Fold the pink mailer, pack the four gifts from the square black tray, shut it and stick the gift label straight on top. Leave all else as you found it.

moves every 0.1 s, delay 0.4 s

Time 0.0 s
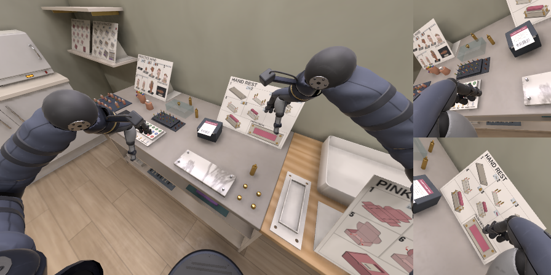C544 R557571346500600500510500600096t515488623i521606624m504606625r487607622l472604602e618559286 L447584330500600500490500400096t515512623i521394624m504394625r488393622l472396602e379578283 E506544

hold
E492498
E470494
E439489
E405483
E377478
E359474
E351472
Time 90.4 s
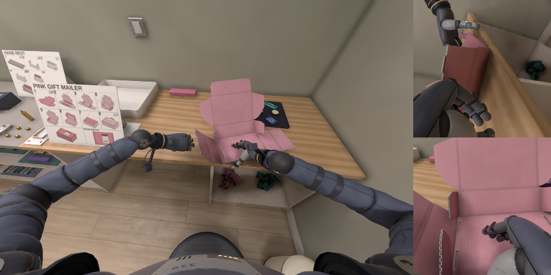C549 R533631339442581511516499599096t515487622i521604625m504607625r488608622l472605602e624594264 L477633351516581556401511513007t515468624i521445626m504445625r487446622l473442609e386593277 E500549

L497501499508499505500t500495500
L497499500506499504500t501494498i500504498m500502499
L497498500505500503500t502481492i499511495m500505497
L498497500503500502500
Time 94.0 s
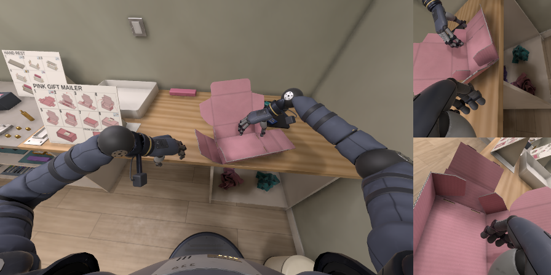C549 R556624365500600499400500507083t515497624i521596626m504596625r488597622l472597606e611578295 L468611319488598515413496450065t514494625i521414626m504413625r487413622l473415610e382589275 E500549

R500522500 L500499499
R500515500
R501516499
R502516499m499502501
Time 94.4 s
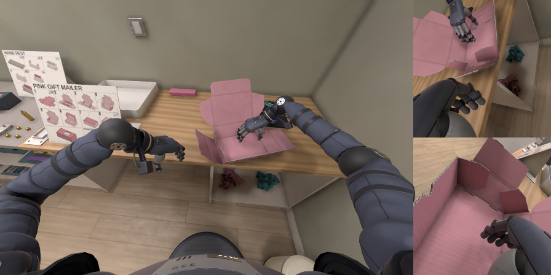C549 R556637366500600499400500491084t515497624i521596626m504596625r488597622l472597606e604583298 L469609314492599494424489436065t514494625i521414626m504413625r487413622l472410609e385589279 E500549

Rm499503502
Rt500502501i501501500m499504502
hold
Rt500503501m499505502
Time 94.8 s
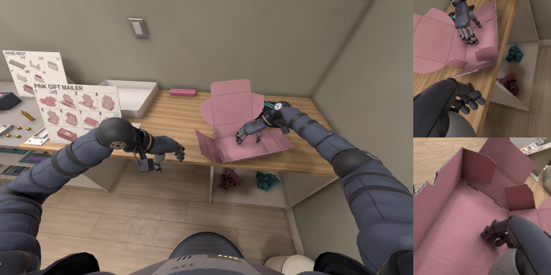C548 R556640367499600501400499491084t515496624i521595626m505594624r488597622l472597606e603584299 L469608315492599494424490436065t514494625i521414626m504413625r487413622l473411609e385590280 E500549

Rm499506502
L501501504
Rt500503500m498507502 L501501505
L501501505
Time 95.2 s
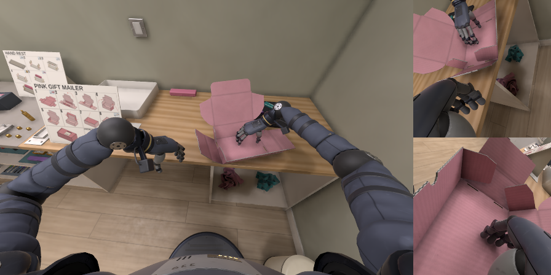C548 R556640367499600501400499491084t515496625i521596626m504594625r488597622l472597606e604584299 L469608315492599494424490436065t514494625i521414626m504413625r487413622l473411609e385590280 E500549

Rt501503500m498508502
hold
Rt501504500 L501501503
R500517499m498508501
R494517496498502498500
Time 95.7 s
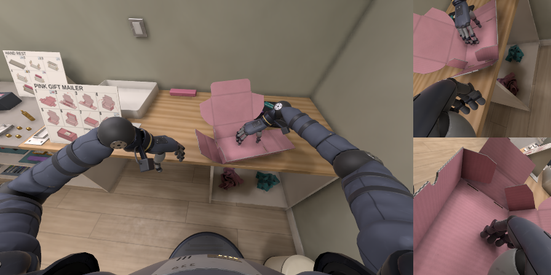C548 R556640367499600501400499491084t515497624i521596626m504594625r488597622l472597606e604584299 L469608315492599494424490436065t514494625i521414626m504413625r487413622l473411609e385590280 E500549

R485517493498503498500m498509501 L500501503
R476516489498504498500t502505501e501506496
R470516486498505498500m499514502e502506495
R468516485498506498500t504506502m500515502
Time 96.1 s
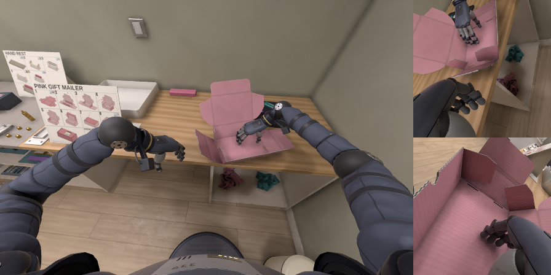C548 R556640367498600501400498491084t514496624i521596626m504594625r488597622l472597606e604584298 L469608316492599494424490436065t514494625i521414626m504413625r487413622l473411609e385590280 E500549

R468516484498506498500m500516502
R467516482497506498500t505506502m500518502
R466517481497506498500t506506501m500519501
R465517481497506498500t506506501m501519500
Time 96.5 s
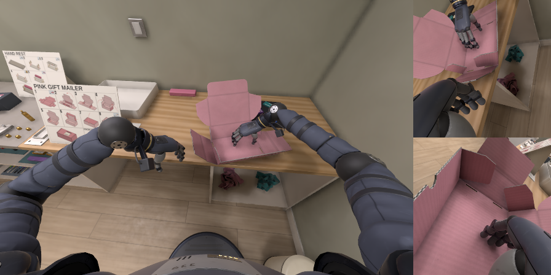C548 R547640363499600502400499498083t512496624i521596626m503591625r488597622l472597606e605585296 L469609315492599494424489436065t514494625i521414626m504413625r487413622l473411609e385590280 E500549

R465517481497506498500t507505501m501519500
R466517481497506498500m501519500
R467517482497506499500t508506501e492505503
R470517483497505499500t505505501i499499500m501504500e491506503
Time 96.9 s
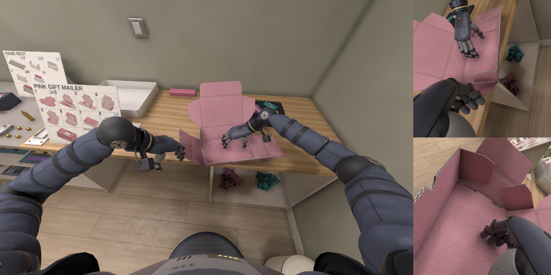C548 R533640358499600502400498507082t512498624i521596626m503593626r488597622l472597606e605587296 L469608315492599494424489436065t514494625i521414626m504413625r487413622l473411609e385590280 E500549

R472517484497505498500t504510502i499496501m500496500
R475516485497504498500t504519502i499492501m500490500
R479516486497503498500t504528502i500489501m501491501
R487517490497502498500t503523501i502495500m501494500
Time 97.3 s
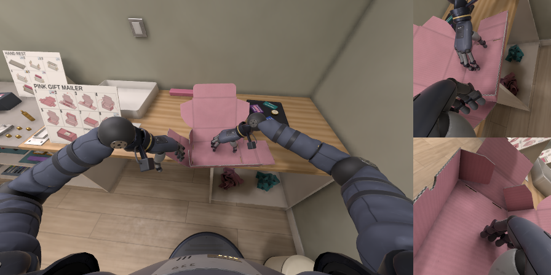C548 R520640352498600502401498516090t512495624i521596626m504603626r488597622l472597606e602588297 L469608315491599494424489436065t514494625i521414626m504413625r487413622l473411609e385590280 E500549

R493517493t504516501i502500500
Rt504509501i503504500m500501500
Rt504505501i503506500m500502500
R499516494t504501500i503508500m500503500 L500501502
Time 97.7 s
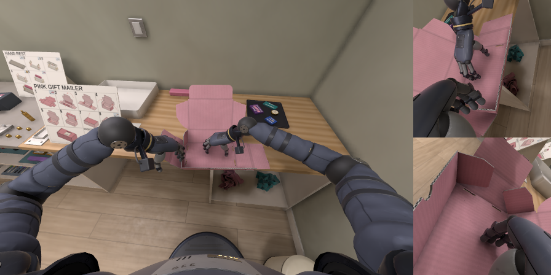C548 R511640348499600502402499522075t511500625i518587626m503593626r488597622l472597606e599590298 L469609315491599494424489436065t514494625i521414626m504413625r487413622l473411609e385590280 E500549

R499509494t504500500 L503503502499497500500
R499501494t504499500i503509500m500502500 L508505502500493500500
R502497498499498499500 L511506502500491499500
R506494502500495500500t501498500 L513507502500490499500
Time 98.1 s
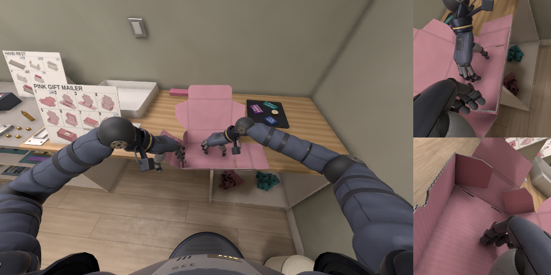C548 R511640348499600501403499523073t511502625i518586626m504593625r488597622l472597606e599590298 L469609315492599494424489436065t514494625i521414626m504413625r487413622l473411609e385590280 E500549

R516495506500489500500t500496500i500502500m500501500 L516508502500489500500
R523498510500483500500 L518511503500487501500
R519502509500486500500 L521519508501482500500
R509507505500493500500 L525529513501478500500
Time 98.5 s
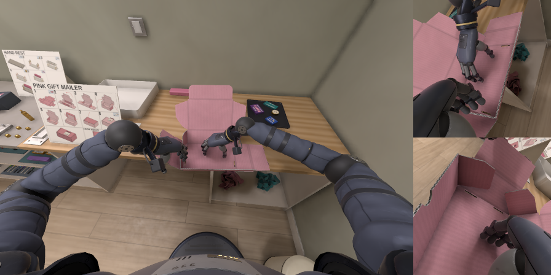C549 R512638346500600500402500519079t515501625i521594626m504595625r488597622l472597606e600589297 L474611316493599492432490427065t514494625i521414626m504413625r487413622l473411609e389593282 E500549

R502512501 L529539518502474499500
R500514500 L530544522503471499500
R501515499 L523533522502479500500
Rm500503501 L514516521501489500500
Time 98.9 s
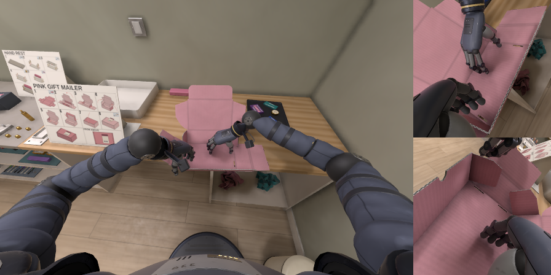C549 R519639349500600500400500501084t515497625i521596626m504596625r488597622l472597606e600588298 L483619319495599491453490413065t514494625i521414626m504413625r487413622l473411609e401601286 E500549

Rt501502500i500500499 L505504519499496500500
L501498517497499501500
R502515499t501503500m500504502 L499498513493500501500t501498499
Rm500505502 L500502510490500501500
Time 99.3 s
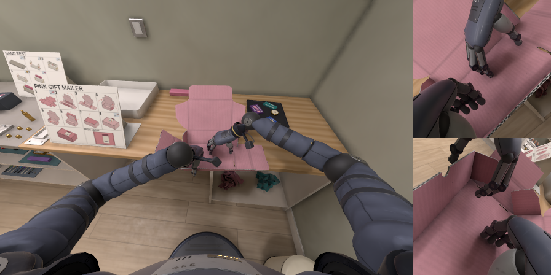C548 R518640351499600501400499501084t514496624i521596626m504594624r488597622l472597606e599589299 L492632328498600492481492402065t514494625i521414626m504413625r487413622l473411609e414609289 E500549

Rt501504500 L500504509487500502500
Rm499506502 L500504508488500503500e509493511
R502515499t501505501 L500503505493500502500
L500502503
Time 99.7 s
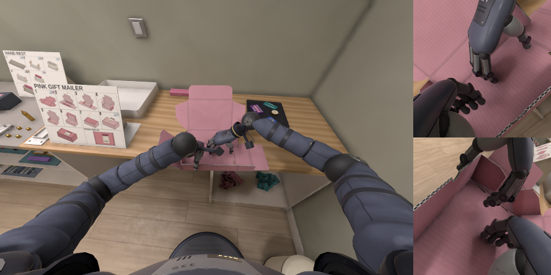C548 R518640351499600501400499501084t515496624i521596625m504594624r488597622l472597606e599589299 L493631333497598483482483403065t515493624i521414626m504413625r487413622l473411609e418608292 E500549

Rm499506501 Lt500498501
R500501502500500500500
Rt501505501
Rt500502501
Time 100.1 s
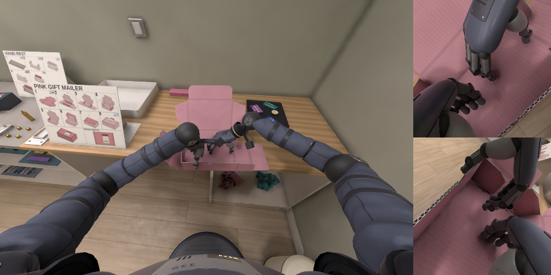C548 R519640351498600502400498501084t515496624i521596625m504595625r488597622l472597606e600589299 L492632334495596472483472406065t515494624i521414626m504413625r487413622l473411609e420606295 E500549

Rt499500500m500497499
Rt499500500m500496499
R500504499 Lt499498500
R501511498499500499500t500499500 L499501500498500500500
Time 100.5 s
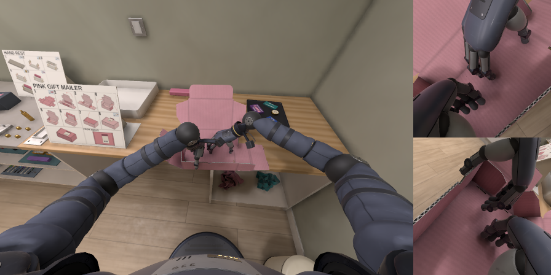C549 R519639350498600502400498500084t516499625i521596625m504601626r488597622l472597606e600589298 L493632333495596472483472406065t515493625i521414626m504413625r487413622l473411609e420606294 E500549

R502518497498500499500 L498502500496500500500t499499500
R503519497 L499506503490500502500
Rm501500501 L501509506485500503500
Ri500501501m502501502 L502510506484500503500
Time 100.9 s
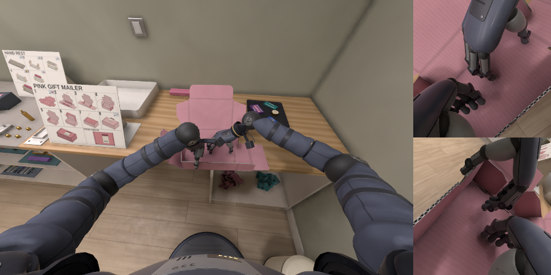C549 R518640351499600502400499500084t515497624i521596625m503597625r488597622l472597606e599589298 L492632333495596471483471406063t515492625i521414626m504413625r487413622l473411609e420606295 E500549

Rt502502501 L501510504485500502500e508492510
L500510501487500502500t501498500e502488511
Rt502502500 L499510500490500502500e500488509
Rm502501502 L499510499493500502500e500495504
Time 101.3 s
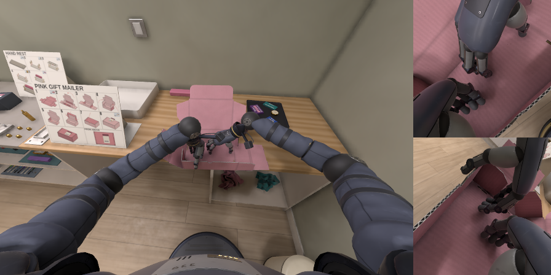C548 R518640351499600502400499501084t514496624i521595625m503596624r488597622l472597606e599589299 L492635334492589455484454413065t514494624i521414626m504413625r487413622l473411609e425605298 E500549

Lt501496500i500496500
R504519498497500499500t503503500i500500499 Lt500495500
Rt503503501m502501502 Lt500494500i500495500m500498501
R504515498t503498501i500505500m503506502r500504500l500503498 Li500494500
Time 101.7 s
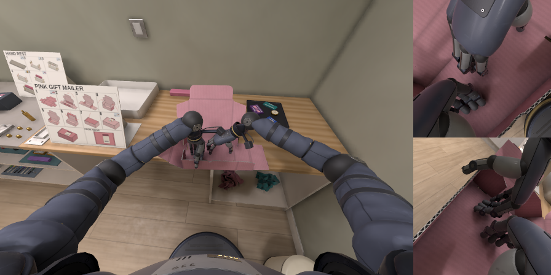C548 R518640351499600502400499501085t514497624i521596626m503596625r488597622l472597606e599589299 L492635335491583445485444419065t515496624i521417625m504414625r487413622l473411609e425600302 E500549

R504502497t503489499i500513498m503516500r500513498l500510494
R503486497t504482495i500513496m503521497r500514497 Li501493501
R500468499t500487495i500508496m502520495r500510497l500509495 Lt500494501i501492501m500497502
R500457502t498494497i500505497m499504497 Li501491501m500496502
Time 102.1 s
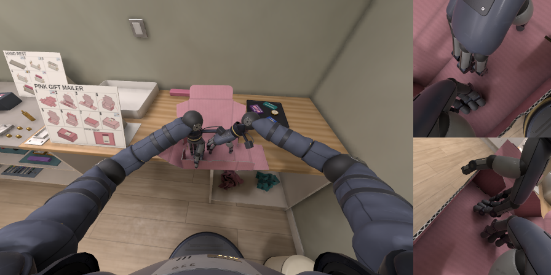C548 R518640351499600502400499501085t514497624i521598625m504597625r488598622l472598606e599589299 L492635334491583445485444419063t515494624i521416625m504415625r487413622l473411609e425600302 E500549

R502461502498502500500i500506497m498496499e505480506 Lt501492501i501490500m500495501
R507468504495506501500t499501500m498494500 Li501490500
R517474506488515502500 Li501489500
R525478508482523503500t500501500
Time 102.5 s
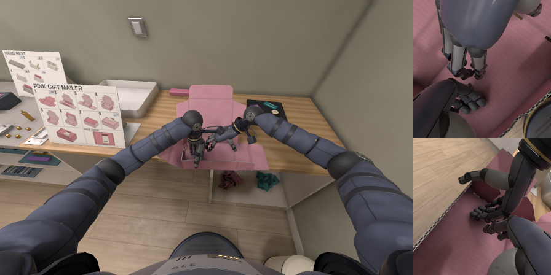C548 R519628350500600500400500501096t516481620i521607624m506618622r488612619l472609599e601585300 L492635334491583445485444419064t515495624i521417626m504415625r487413622l473411609e425600302 E500549

R530483509479527503500 Lt500492500i501488499m500495501
R530487509479529503500
R529489509479530504500
R528491509480530504500 Li501487499
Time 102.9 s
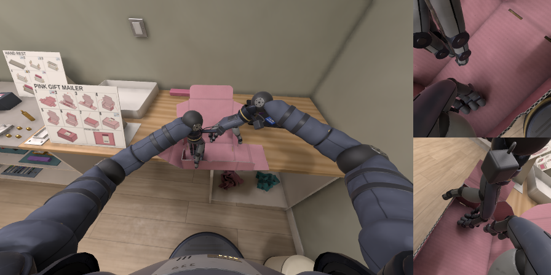C548 R526616351495599485402499521096t515482620i521609623m504612622r487612618l472610599e606579299 L492635334491583445485444419064t515494625i521416626m504414625r487413622l473411609e425600302 E500549

R528493508481530504500e519492485 L499511499
R526494506482530504500 Li501487499
R519497505486530504500 Li501486498
R511504505490530503500 Lm500495500
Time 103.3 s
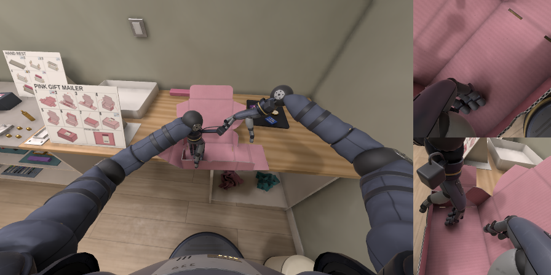C548 R537610353478590461421506561096t515483620i521609623m504612622r487612618l472610599e613577294 L492635334491583445485444419063t515493624i521416626m504414625r487413622l473411609e425600302 E500549

R501519506495527501500 Li501485498
R493530507498523500500 Li501485499
R492529505499515500500
R495522503498508500500
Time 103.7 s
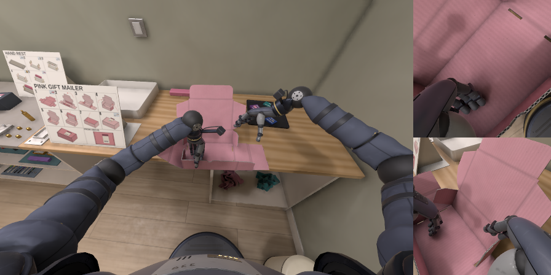C548 R545608354454579459454518587096t515483620i521609623m504612622r487612618l472610599e621574286 L492635334490583445485444419063t515493624i521415625m504414625r487413622l473411609e425600302 E500549

R498515500498504500500 Li501485499m500495501
R498510497497503500500 Li501484499
R498504492498504500500 Lt500495500
R498502486498504500500i500505497 Lm499495501
